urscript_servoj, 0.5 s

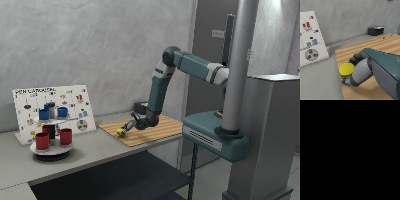R joints -12 67 102 -48 64, 670 162 39, 43 64 -64, 83 -56 0, 43, tips 15 18 124, 21 75 125, 4 76 125. Torso joints 772. Camera -502 788 564, 80 -55 -24, -55 -83 7
servoj([-0.2009, 1.1713, 1.7798, -0.8394, 1.1086])
rq_move(142)
set_thumb([0.015, 0.018, 0.124])
set_index([0.021, 0.075, 0.125])
set_middle([0.004, 0.076, 0.125])
set_torso([0.772])

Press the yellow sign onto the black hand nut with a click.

servoj([-0.2156, 1.0673, 1.8461, -0.8012, 1.1116])
rq_move(183)
set_thumb([0.019, 0.056, 0.111])
set_index([0.020, 0.049, 0.117])
set_middle([0.004, 0.061, 0.121])
